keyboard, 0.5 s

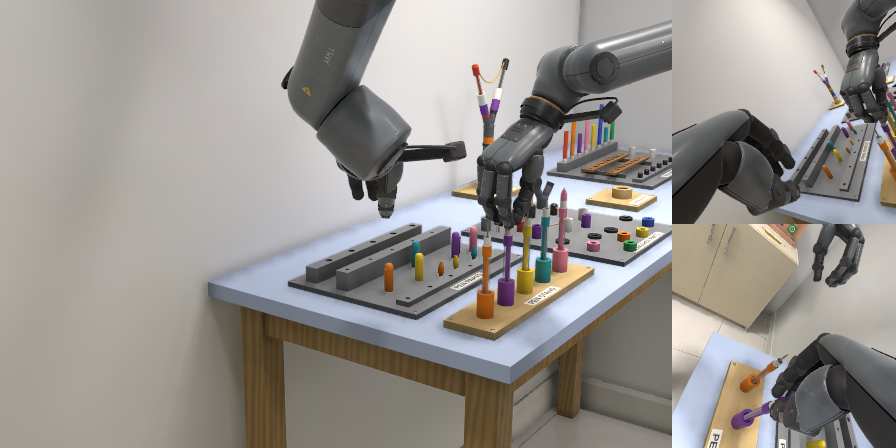R 242 356 1256, -3 100 5, -85 0 -53, 3, tips 17 36 123, 24 56 124, 6 55 125, -13 40 65. L 55 284 1093, 10 86 50, 8 50 -86, 14, tips 17 -32 124, 25 -62 124, 6 -62 125, -14 -63 121. Camera 491, 0 28 96, 100 1 0

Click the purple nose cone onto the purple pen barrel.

R> d2 f9 w1 x3 thumb 1 12 -4 index 0 -6 -2 middle 0 -6 -3 ring 0 0 -4 L> x1
